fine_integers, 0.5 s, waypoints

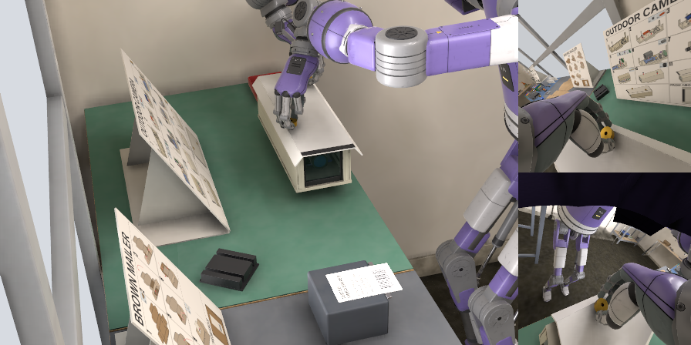R 436 -208 124, 0 1 -100, -60 80 0, 20, tips 14 29 124, 25 64 125, 5 64 125, -10 43 56. L 528 -20 124, 0 0 -100, -65 -76 0, 20, tips 15 -28 124, 25 -63 126, 6 -64 126, -10 -43 55. Base. Camera 908 1471 959, -17 -83 -53, -97 24 -6
43649,-20843,12360,-9867,29784,87,1977,1401,2932,12413,2491,6449,12536,517,6370,12471,-1011,4282,5552,52778,-2002,12396,29437,-10882,-35,2017,1549,-2804,12414,2475,-6272,12578,565,-6370,12569,-992,-4347,5533,0,0,0

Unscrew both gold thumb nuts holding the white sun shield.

43517,-20848,12437,6194,30809,-2,3009,1430,2354,12413,2440,6888,12477,617,6849,12470,-1012,4133,6060,52788,-1926,12396,20202,-23977,17,3147,1493,-2234,12429,2375,-6898,12580,567,-6870,12568,-992,-4197,6033,4,-19,-2
